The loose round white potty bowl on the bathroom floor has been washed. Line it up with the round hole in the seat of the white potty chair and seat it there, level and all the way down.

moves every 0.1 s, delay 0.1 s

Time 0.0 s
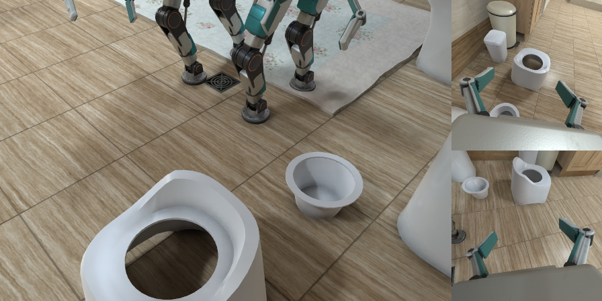C543 R426606491528565429423472443144e430559618 L536582421455557431418505557144e619505518

hold
R502505502 L501504501e504497492
R504513503501500499500e497507503 L503511502501500499500e507495483
R504520504e495514504 L503519503e508496477
R501521501e493518502 L501520501e506499476
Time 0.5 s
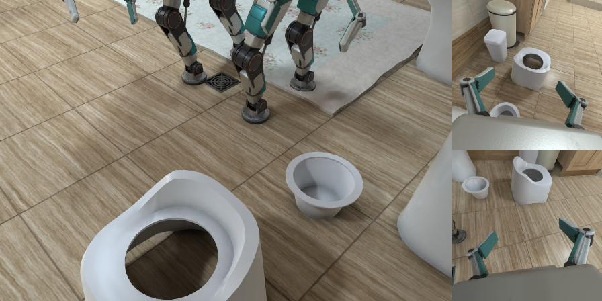C543 R427610492529566430423473443144e430560619 L537585422456558431418505557144e621504514

R496511497499500501500e494515500 L497512498499500501500e505501478
R495502495e494508498 L496503496e504501483
R496498497 Le502500490
hold
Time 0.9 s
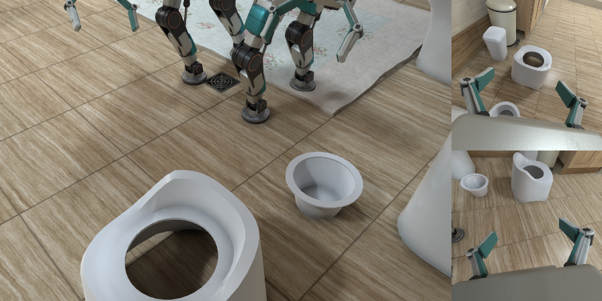C543 R426613491528565430423472443144e428564619 L536588421455557431418505557144e622504508

R500500500
hold
hold
L501514503502497500487
L503529505504493500475
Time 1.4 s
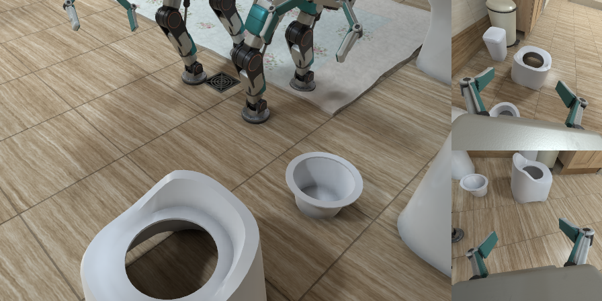C543 R426612491528565430423472443144e428564619 L536589421456557431418505556144e622505507

L504545508507488499500
L505554509510485499477
L505557511512483499500
L505557511513482499487
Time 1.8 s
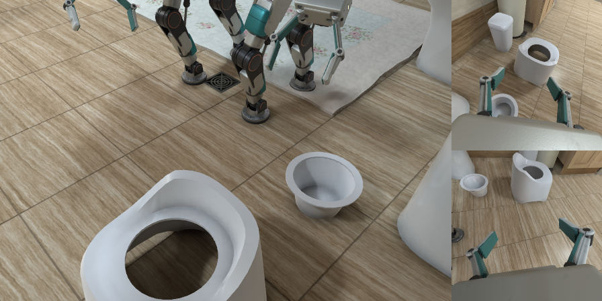C543 R426612491528565430423472443144e428564619 L538603423465563430411501545107e618513509

L505554511513481498500
L505552510513481498487
L505551509513481498500
L505551508513481498487
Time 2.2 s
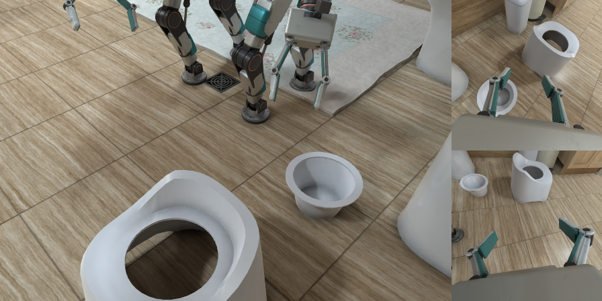C543 R426612491528565430423472443144e428564619 L539623427483574435402497522081e608529511

L504552506513481498500
L504553505513481498487
L504555503513481499500
L504557501513481499500
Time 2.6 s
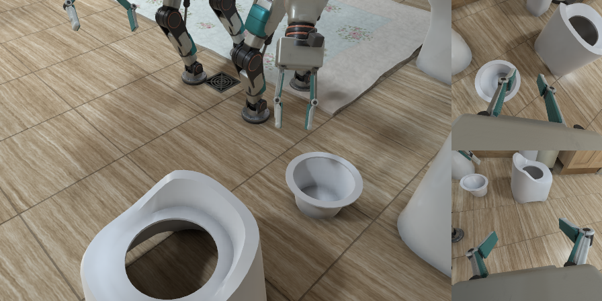C543 R426612491528565430423472443144e428564619 L541641428498583444400497499055e597542510

L504557498513483499500
L504555496511485499500e463532483
L503547494508489499500
L502537495
